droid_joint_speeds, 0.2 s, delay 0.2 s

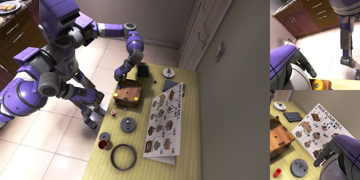R joints 137 69 -79 114 102 -77 12, 458 -215 1163, 0 0 -100, 80 61 0, 28, tips 15 17 124, 15 76 125, 6 44 74, -10 40 66. L joints 104 46 -75 104 117 -85 -70, 406 100 974, -1 0 -100, 60 80 0, 25, tips 15 -19 125, 15 -75 125, 6 -43 74, -10 -40 66. Torso joints 421. Base. Camera 798 -405 1786, -27 48 -83, 87 50 1

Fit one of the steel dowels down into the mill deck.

[0.00, 0.00, 0.00, 0.00, 0.00, 0.00, 0.00, 0.71, 0.000, 0.000, 0.000, 0.000, 0.000, 0.000, 0.000, 0.000, 0.000, 0.000, 0.000, 0.000, 0.10, 0.01, 0.08, -0.02, 0.09, -0.09, 0.09, 0.74, 0.000, 0.000, 0.000, 0.000, 0.000, 0.000, 0.000, 0.000, 0.000, 0.000, 0.000, 0.000, 0.000, 0.000, 0.000, 0.00]
